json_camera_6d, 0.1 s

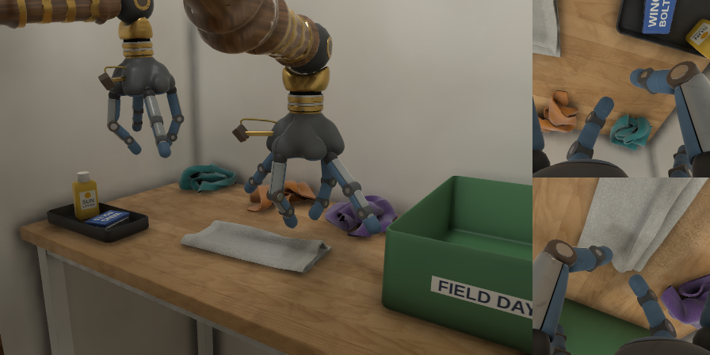R 65 64 787, 0 97 26, 74 -17 65, 37, tips 0 -28 179, 146 0 157, 0 28 178, -146 0 157. L -247 -70 947, 4 95 30, -90 17 -40, 37, tips 0 28 179, 144 0 160, 0 -28 179, -144 0 159. Base. Camera 339, 0 -97 -25
{"right": {"position": [0.065, 0.064, 0.787], "rotation": [-0.670, -0.188, 0.718, 0.742, -0.173, 0.647], "gripper": 0.037, "thumb": [0.000, -0.028, 0.179], "index": [0.146, 0.000, 0.157], "middle": [0.000, 0.028, 0.178], "ring": [-0.146, 0.000, 0.157]}, "left": {"position": [-0.247, -0.070, 0.947], "rotation": [0.430, 0.256, -0.866, -0.902, 0.169, -0.398], "gripper": 0.037, "thumb": [0.000, 0.028, 0.179], "index": [0.144, 0.000, 0.160], "middle": [0.000, -0.028, 0.179], "ring": [-0.144, 0.000, 0.159]}, "base": [0.000, 0.000, 0.000]}

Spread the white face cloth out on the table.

{"right": {"position": [0.063, 0.062, 0.786], "rotation": [-0.670, -0.187, 0.719, 0.743, -0.172, 0.647], "gripper": 0.037, "thumb": [0.000, -0.028, 0.179], "index": [0.146, 0.000, 0.158], "middle": [0.000, 0.028, 0.179], "ring": [-0.146, 0.000, 0.157]}, "left": {"position": [-0.258, -0.078, 0.949], "rotation": [0.407, 0.265, -0.874, -0.912, 0.166, -0.374], "gripper": 0.037, "thumb": [0.000, 0.029, 0.179], "index": [0.146, 0.000, 0.157], "middle": [0.000, -0.028, 0.179], "ring": [-0.146, 0.000, 0.157]}, "base": [0.000, 0.000, 0.000]}
